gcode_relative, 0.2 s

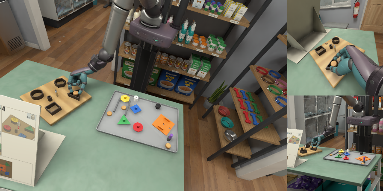R 611 -143 58, 63 21 -74, 31 -95 -1, 13, tips 16 28 125, 15 69 125, 7 44 68, -10 41 61, -21 40 54. Base. Camera 997 253 633, -69 -11 -72, -36 91 21

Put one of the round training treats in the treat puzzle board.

G91 G1 X-0.7 Y1.9 Z13.4 A0.0 B0.1 C0.5 S24.0
M100 (thumb) -0.1 -6.7 0.1
M100 (index) 0.1 2.7 0.1
M100 (middle) 0.1 -1.0 3.1
M100 (ring) 0.4 0.3 1.9
M100 (little) -0.4 0.5 1.7
